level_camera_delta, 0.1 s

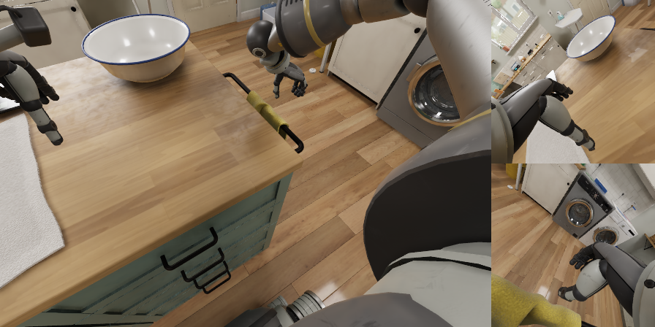R 122 413 556, 0 100 0, 92 0 39, 45, tips 13 10 104, 18 68 105, 3 68 105, -11 69 102, -24 71 92. L -270 209 231, 0 100 0, 52 0 -85, 81, tips 13 10 103, 18 -89 104, 3 -90 105, -11 -90 102, -24 -88 86. Camera 1250, 0 82 58, 100 0 0

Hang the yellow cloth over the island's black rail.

R526476499500500500506t500496500i500504500m500504500r500504500l500503500 L500500500
